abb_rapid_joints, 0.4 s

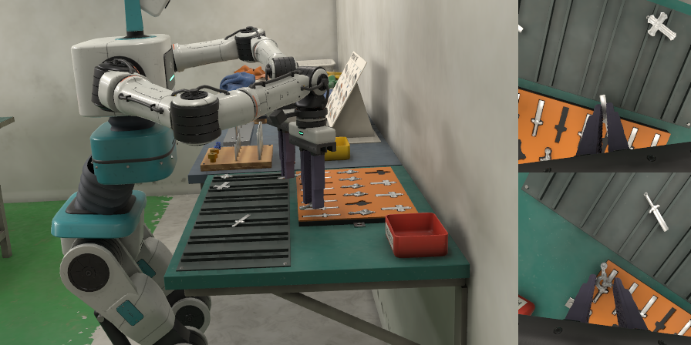R joints 77 56 -75 102 84 -96 23, 459 -296 855, -2 -1 -100, -36 93 0, 32. L joints 97 3 -100 85 -82 81 -78, 423 -54 855, -1 0 -100, -36 93 0, 8. Torso joints 299. Base. Camera 316 -1655 1291, 2 97 -26, 100 -4 -6
T_ROB_R: MoveAbsJ [77.4,56.3,-75.3,101.7,84.4,-96.4,23.2], vmax, fine, tool0;
T_ROB_R: g_MoveTo 31.7;
T_ROB_L: MoveAbsJ [97.1,2.8,-100.1,85.1,-81.6,81.0,-77.8], vmax, fine, tool0;
T_ROB_L: g_MoveTo 8.4;
Set_torso [298.8];
Set_base [0.0,0.0,0.0];

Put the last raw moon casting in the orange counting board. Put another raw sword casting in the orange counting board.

T_ROB_R: MoveAbsJ [79.7,35.2,-75.4,75.9,79.7,-96.7,38.3], vmax, fine, tool0;
T_ROB_R: g_MoveTo 25.0;
T_ROB_L: MoveAbsJ [95.3,3.6,-99.7,76.8,-82.8,82.2,-106.5], vmax, fine, tool0;
T_ROB_L: g_MoveTo 0.3;
Set_base [-0.1,0.0,0.0];
